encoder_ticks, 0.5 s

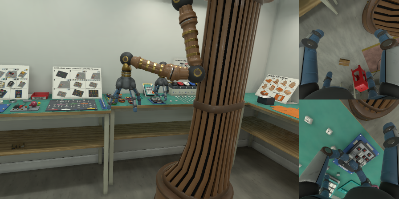R joints 17 6 -41 91 3 -96 -44, 540 -69 832, 0 -1 -100, 37 93 -1, 9, tips 0 -14 163, 130 0 170, 0 14 164, -126 0 172. L joints 11 -25 41 124 17 -104 45, 199 539 915, 0 0 -100, 0 -100 0, 195, tips 0 110 179, 110 0 179, 0 -110 179, -110 0 179. Torso joints 580. Base. Camera -855 1211 1276, 75 -62 -25, -62 -78 7
2236,2113,1584,3087,2085,957,1551,9,0,-14,163,130,0,170,0,14,164,-126,0,172,2171,1764,2516,3454,2236,869,2557,195,0,110,179,110,0,179,0,-110,179,-110,0,179,580,0,0,2048

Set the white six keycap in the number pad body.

2203,2134,1568,3056,2105,974,1574,0,0,-10,160,127,0,172,0,7,160,-126,0,172,2172,1763,2516,3454,2237,869,2557,195,0,110,179,110,0,179,0,-110,179,-110,0,179,580,0,0,2048
